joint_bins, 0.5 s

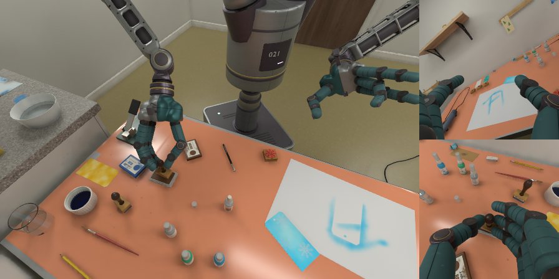R joints 105 63 53 126 1 -38 11, 511 -650 94, 69 -28 -67, -39 -92 0, 18, tips 0 -24 231, 37 18 234, 0 22 235, -37 18 234. L joints 39 75 17 129 116 73 -168, 621 -41 251, 75 -66 5, -53 -63 -56, 128, tips 0 80 232, 37 -164 207, 0 -76 235, -37 -164 207. Torso joints 175. Camera 937 -599 685, -60 19 -77, 33 94 -2

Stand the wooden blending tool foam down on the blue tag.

113 100 139 144 155 122 135 4 128 129 128 128 127 128 128 127 128 128 127 128 128 128 128 128 128 128 128 161 128 128 128 128 128 128 128 128 128 128 128 128 128
